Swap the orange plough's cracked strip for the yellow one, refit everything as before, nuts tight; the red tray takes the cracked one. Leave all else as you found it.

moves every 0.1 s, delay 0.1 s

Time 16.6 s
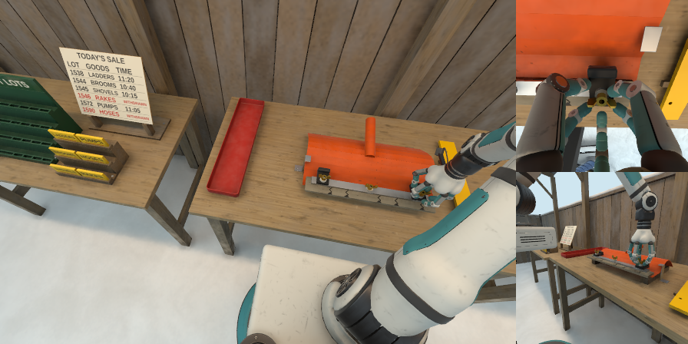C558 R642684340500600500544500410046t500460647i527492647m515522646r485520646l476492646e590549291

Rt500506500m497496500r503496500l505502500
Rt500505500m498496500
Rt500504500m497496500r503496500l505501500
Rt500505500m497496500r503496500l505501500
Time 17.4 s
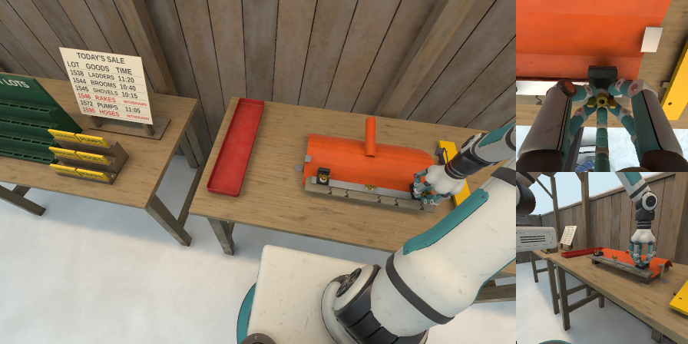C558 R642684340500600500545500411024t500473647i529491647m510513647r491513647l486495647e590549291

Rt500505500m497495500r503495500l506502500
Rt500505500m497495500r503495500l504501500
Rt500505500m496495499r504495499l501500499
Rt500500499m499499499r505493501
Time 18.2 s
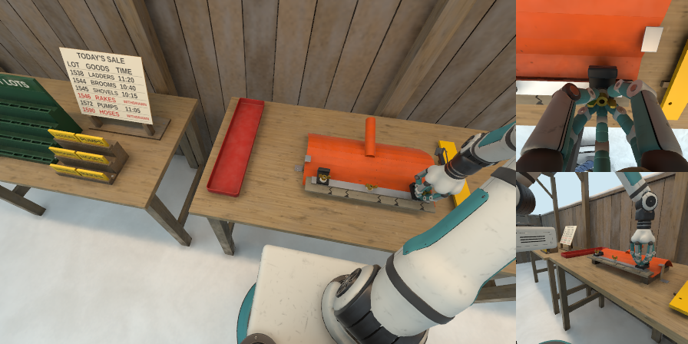C558 R642684340500600500545500411011t500479647i524492645m507508647r495507649l490496648e590549291

R502498500500459500500t500512494i493502497m488485488r509486488l519507488
R502498500501450500500t500513493i492502496m487484487r510485487l521507486
R502498501501449500500r510485488
R501498501500448500500
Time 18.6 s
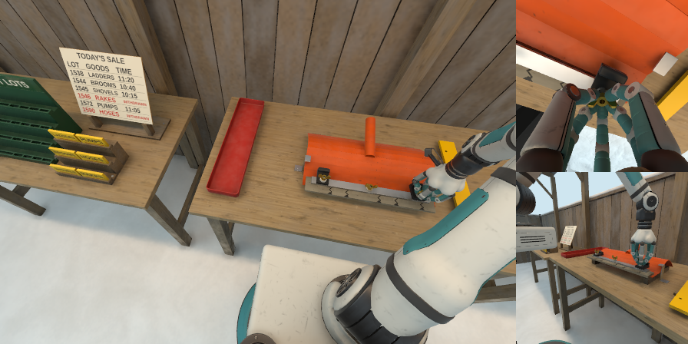C558 R643684341500600500582500443010t500480646i520494643m508508647r496506646l491497647e590549291

R500498501500448500500
R500498501500448500500
R499498501500448500500i491501496
R498498501500448500500
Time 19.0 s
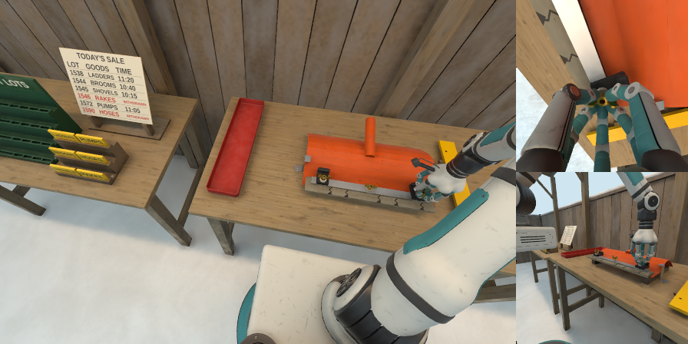C558 R644684341500600500598500517010t500480646i520494643m508508647r497506646l491497647e590550291

R497498501500449500500
R497498501500449501500
R496498500500448501500t500512494
R496498499500448500500
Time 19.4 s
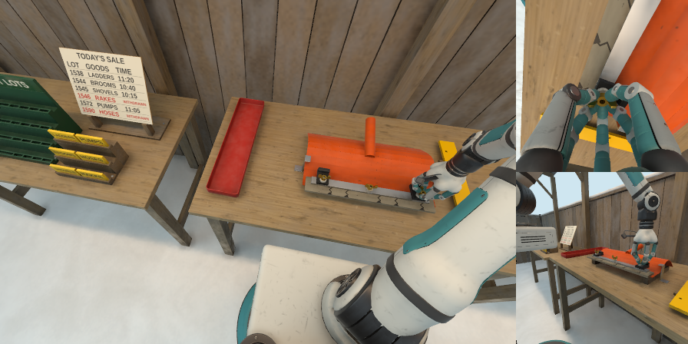C558 R644684342500600500558500581010t500481646i520494643m508508647r496507646l491497647e590550291

R496498499500448500500
R495498498499448500500i491500496
R495498498499448500500
R496498497499448500500
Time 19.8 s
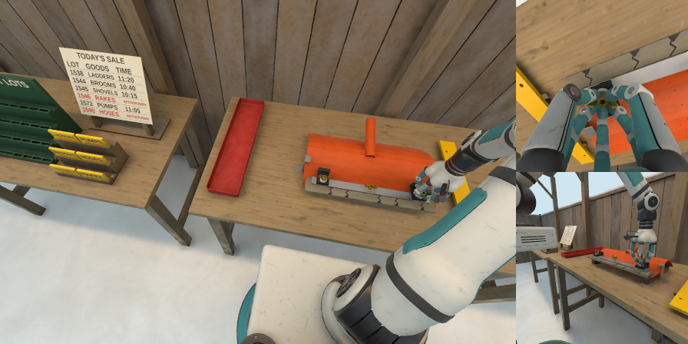C558 R643684343500600501485499599010t500481646i519494643m508508647r496507646l491497647e590550291

R496498496499448500500
R496497496499453500500
R498495496499472501500
R499491498
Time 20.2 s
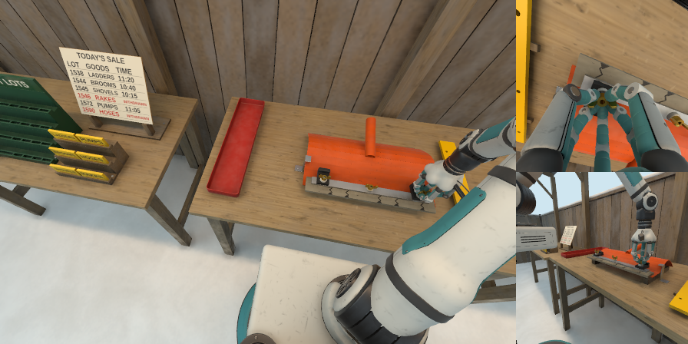C558 R642683343500600500418500558009t500481646i520493643m508508647r497506646l491497647e589549291

R500490500500499500500t500510495i493500497m487487489r507487490l517506489
R499491500t500508496i496500498m489489491r506490492l514505491
hold
R500498499
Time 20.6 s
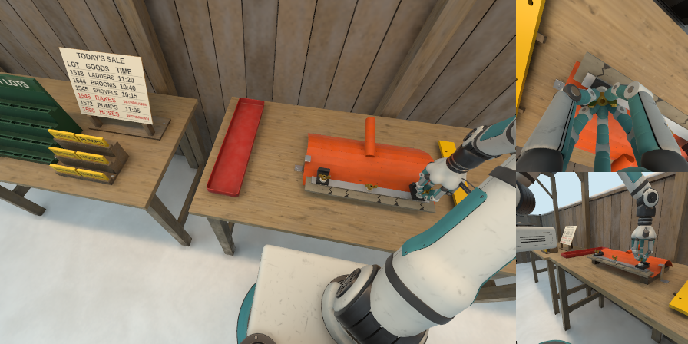C558 R642680343500600500417500555010t500480646i520492644m509507647r497506646l492496647e588548290

hold
hold
R498499490500507500500
R498500480500517500500
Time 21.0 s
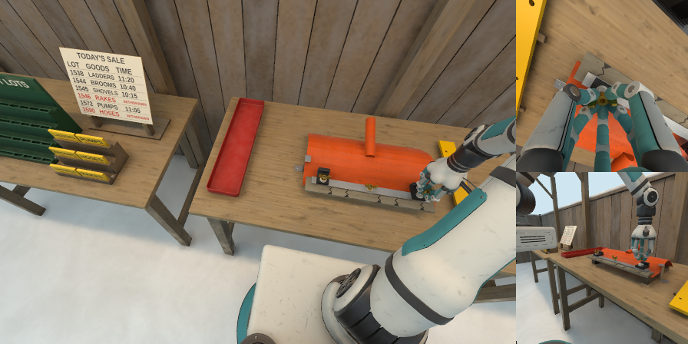C558 R642679343500600500417500555010t500480646i521492644m509507647r497506645l492496647e588548290

R497504467501530500500
R496510456500540500500
R496519451500544500500i494502497m488488490r506489492l515506490
R496527453500543500500t500510495i492503496m487487489r507488491l517506489
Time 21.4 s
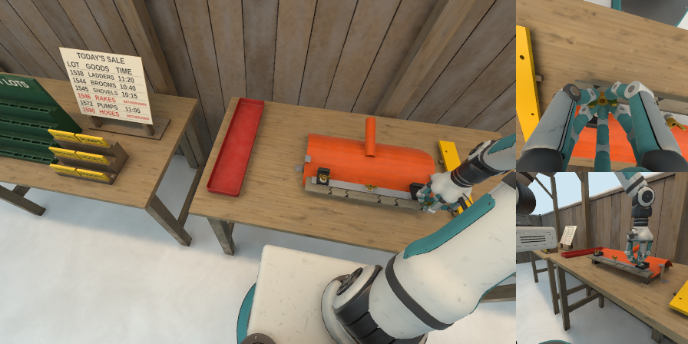C558 R641682330500600500447500585010t500480646i521492644m509507647r497506645l492496647e588545285

R496534461500536500500t500511494i490504496m486485488r508486490l518507488
R497536470499528500500t500512494i490504495m485485487r508486489l519507487
R498534482499517500500
R499530492500507499500t500510495i493503496m487487489r507488491l517506489
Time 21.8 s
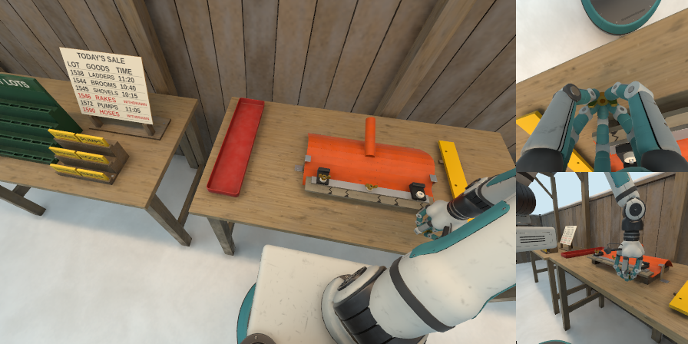C558 R639696313500600500500500600009t500480646i520492644m509507647r498506645l492496647e594547282

R499521497500502499500t500508495i494502497m488488490r506489492l515506490
R499512499t500507497i495502498m490490493r505491494l512505493
R500504500500500500500t500502499i498501499m496497498r502497498l504502498
R500501499t500501500i500501500m500501500r500501500l499500500
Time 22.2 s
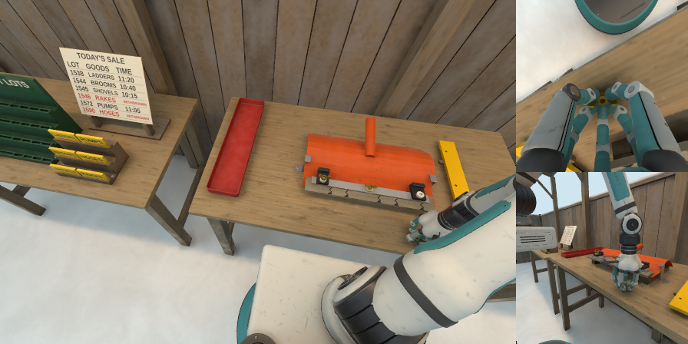C558 R639706311500600500506500600010t500480646i521492644m509507647r498506645l492496647e600553285

Rt500500499i501500500r500501500
Rm500501500
R499501500t500499499i501500500m500502500r499500499l499500500
Rt500498500i503499500m502504500r498502499l497499500
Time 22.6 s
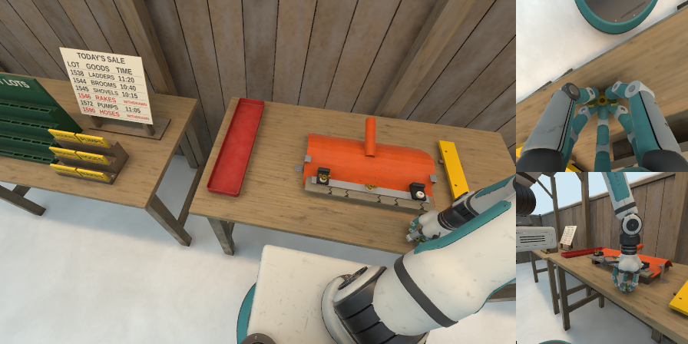C558 R639706311500600500507500600013t500478646i522492644m510508647r497508646l491496647e600553285

Rt500493500i509498501m505509500r494507500l491497500
Rt500489500i515496502m508517499r490512501l482495499
Ri512497502m510519499r489513501l477494498
Rt500492500i507498501m508517499l479494498
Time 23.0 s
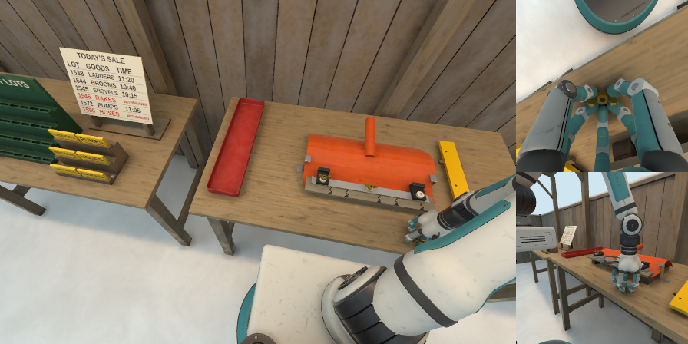C558 R639706311500600500507500600025t500473646i529490645m513514646r492513646l485494646e600553285

Rt500495501i501500501m503506501r494507501l492498501
Rt500502501i498501501m499499501r497503501l500500502
Ri495502501m499498501l501500502
Rt500505500i496502500m498497500l503501500
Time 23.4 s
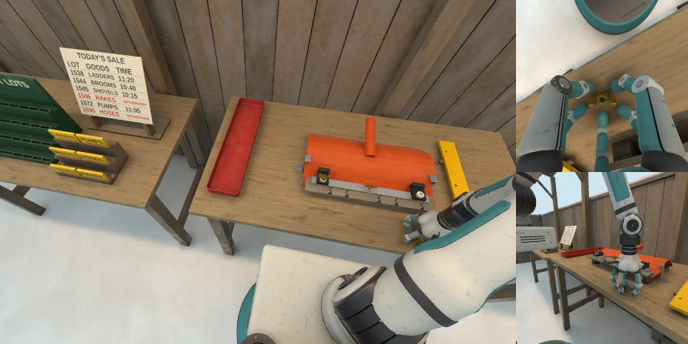C558 R639706311500600500506500600048t500466646i535488646m519528646r484522646l468490646e600553285

Rt500504500i495502500m498497500l504501500
Ri495502500
Ri498501500m501500500l501500500
Rt500506498i493502498m497495498r504494498l506502498
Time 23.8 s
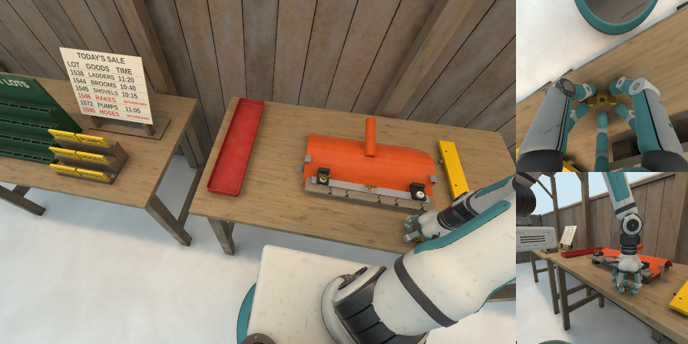C558 R639706311500600500506500600042t500471647i530490647m517524646r484523646l472491646e600553285

Rt500509496i489503495m493490495r507490495l511504495
Rt500507497i491503496m494491496r506492496l509503496
Rt500496502i502499502m502503502r497504502l497499502
Rt500493503
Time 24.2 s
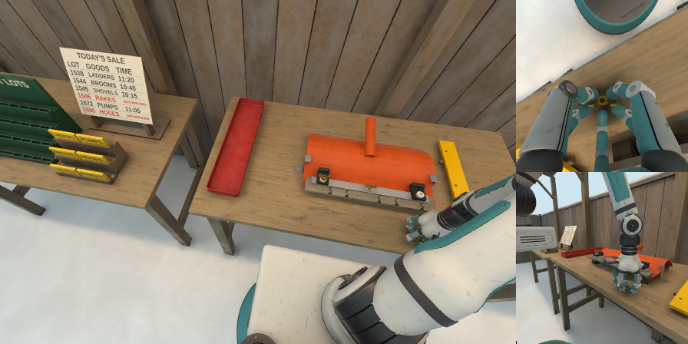C558 R639707311500600500506500600024t500479644i521493643m512516643r489515643l481494643e600553285

hold
Rt500496501r497504501
R499499499
R499495499i502499500r498503500l498499500
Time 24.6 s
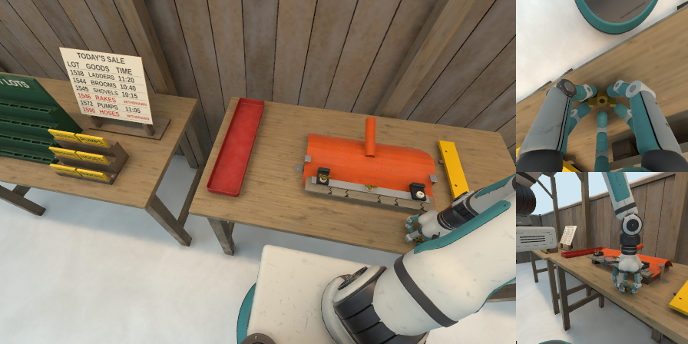C558 R639706311500600500506500600039t500472646i526492646m516523646r485521646l474492646e600553285

R499489499r499501500l499500500
R498480501500501500500i501500500
R495472504500504500500t500498500i502500500m501502500r499501500l498499500
R487468511500509500500t500495500i505499500m503504500r497504500l495498500
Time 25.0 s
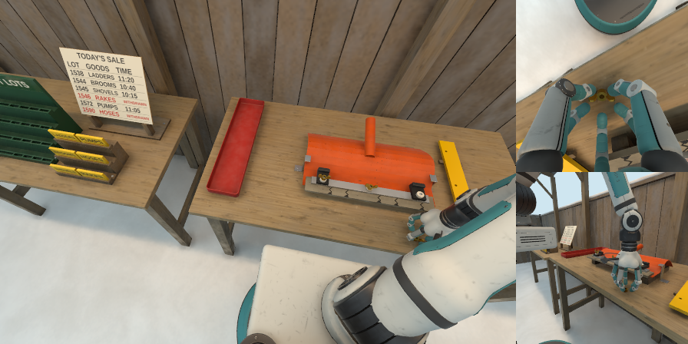C558 R639702311500600500507500600042t500471647i527491646m517523647r483524646l473491647e597550284

R480468519500515500500t500492500i508497500m505507500r495507500l492497500
R474471526500520500500t500490500i510497500m506509500r494509500l489497500
R468475531500524500500t500489500i511496500m507509500r493509500l489497500
R466479533500526501500
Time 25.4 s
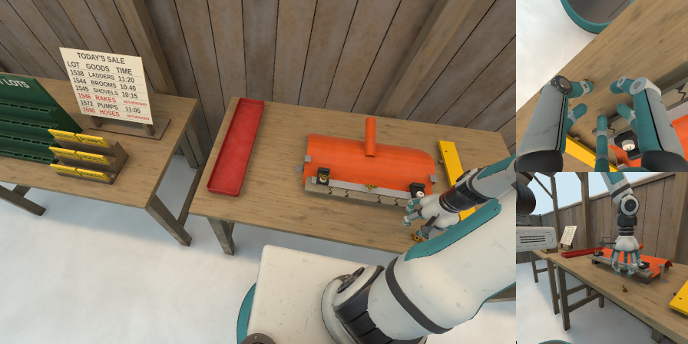C558 R631688319501600500528500596056t500463647i534489646m521529647r479529646l466489647e585542282

R465483534501527501500t500496500
R464488535501528500500l498499500
R464492536501529500500
R465495535501528501500
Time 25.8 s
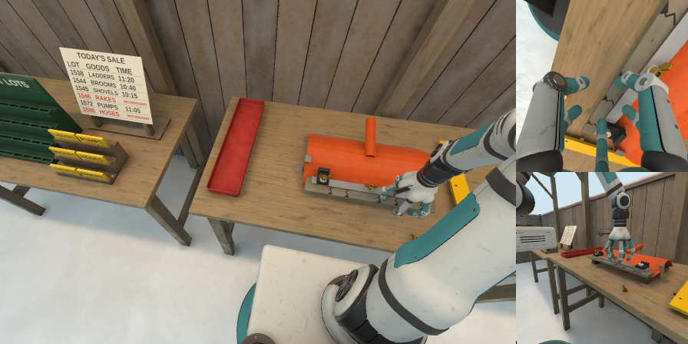C558 R615681334501600500564500577072t500456647i542486647m526535647r474535647l459487647e575539284

R468499531500525501500
R477500523500519501500
R486500514501512501500
R493500505501506501500
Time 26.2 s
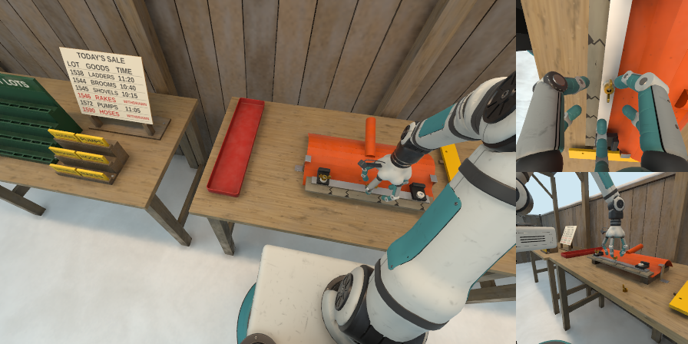C558 R602680348500600499587500548072t500456647i542486647m526535647r474535647l458486647e570540289

hold
hold
hold
hold
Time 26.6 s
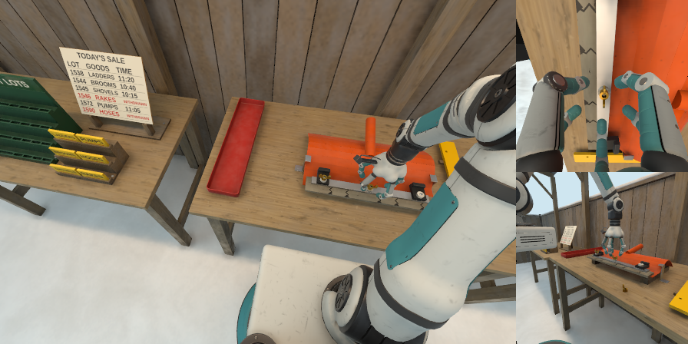C558 R600680350500600500590500544072t500456647i542486647m526535647r474535647l458486647e570540290

hold
R501499499
hold
R501500499
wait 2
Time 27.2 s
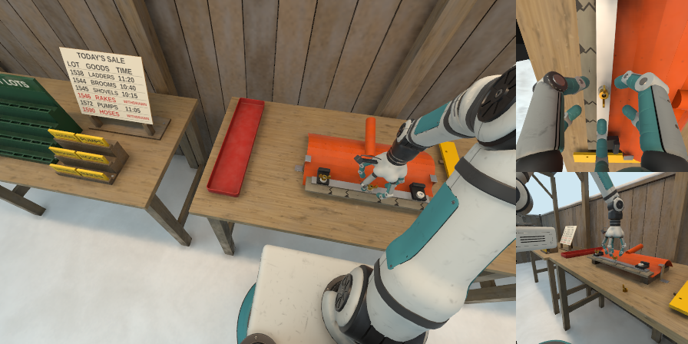C558 R600680350500600500590500544072t500456647i542486647m526535647r474535647l458486647e570540290

hold
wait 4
R511499500
R521500500
R527504500
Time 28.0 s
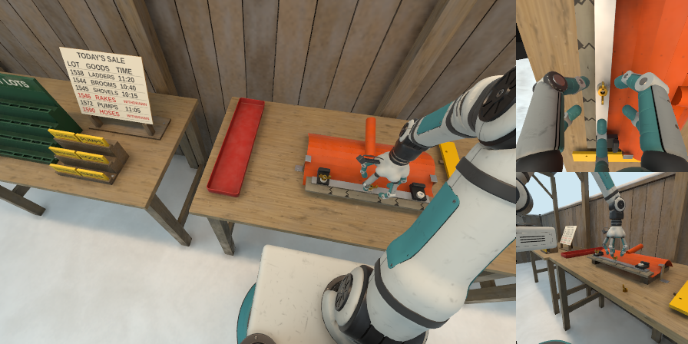C558 R604680350500600500590500544072t500456647i542486647m526535647r474535647l458486647e571541291

R526507501
R517512500
R506514500500500499500
R505509501
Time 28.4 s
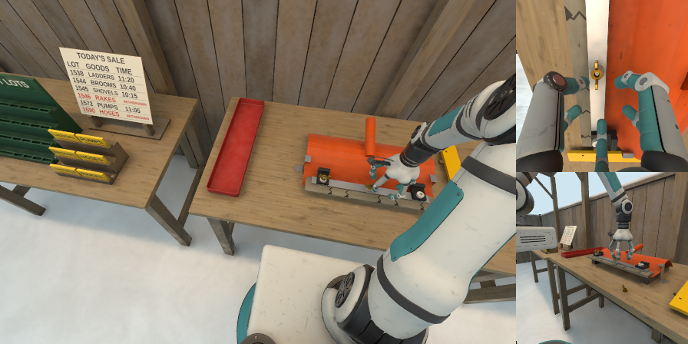C558 R612685351499600500590501544072t500456647i542486647m526535647r474536647l458486647e576544294

R508502504
R509499509
R507499513
R502499517
